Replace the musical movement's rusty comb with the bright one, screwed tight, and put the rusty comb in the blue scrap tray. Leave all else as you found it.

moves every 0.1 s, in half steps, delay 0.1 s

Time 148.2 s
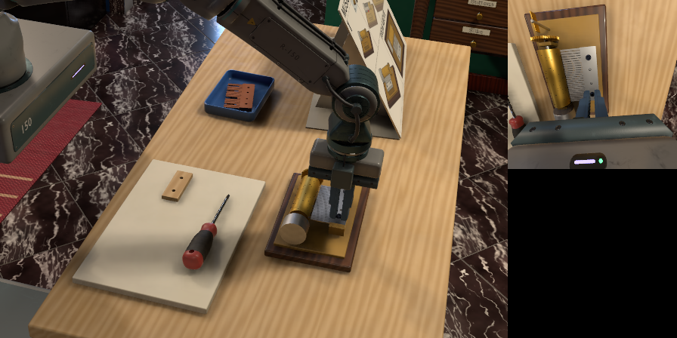C536 R545712513501600501594500465008e470608521

R500500500497620501500
R500502500497620501500
R500502500500620500500
R500502500500620500500
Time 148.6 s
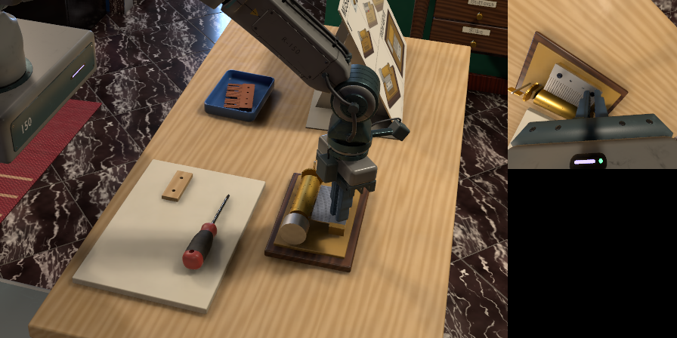C536 R545712513500600500532500405008e473606528

R500502500497620501500
R500502500497620501500
R500500500498620499500
R500500500500620500500
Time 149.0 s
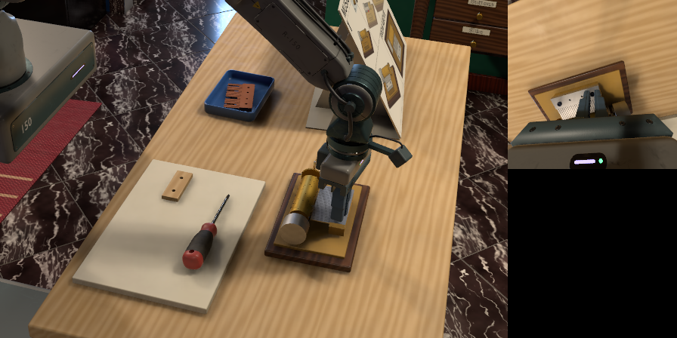C536 R545712514500600500446500416008e475606535

R500500500500620500500
R500500500498620499500
R500500500497620501500
R500500500499620502500
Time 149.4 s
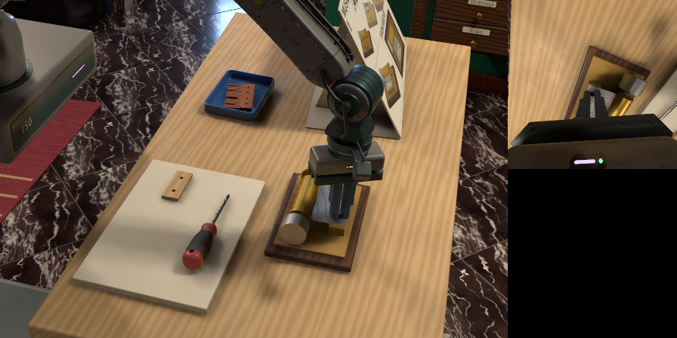C536 R545712514500600500401500489008e477606542

R500500500500620500500
R500500500498620499500
R500500500497620501500
R500500500497620501500
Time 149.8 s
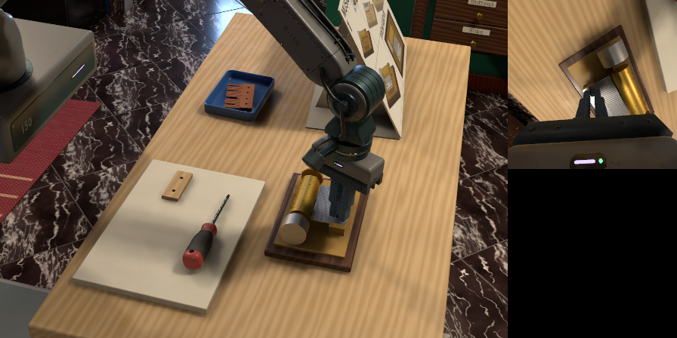C536 R545713514500600501429500571008e479608549

R500500500498620499500
R500500500498620499500
R500500500498612499500
R499500502500572500500
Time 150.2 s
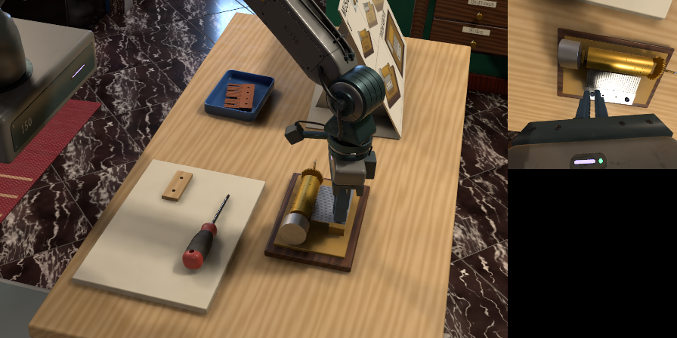C536 R545713514500600500511500599008e481611555

hold
hold
hold
R499500502499450502505
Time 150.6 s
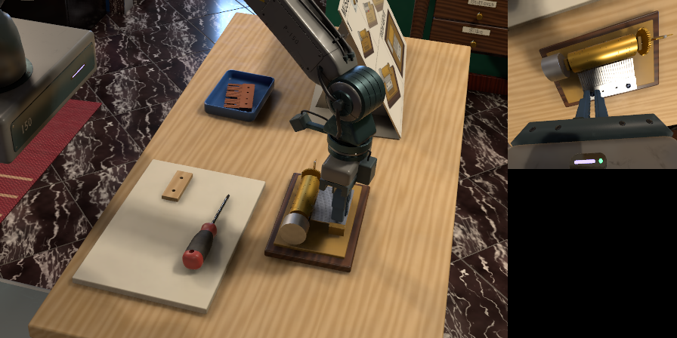C536 R545713514500600500542499591008e481612557

R499500502499400502500
R500500500502380501500
R499500497503378499500
R499500497503378499500
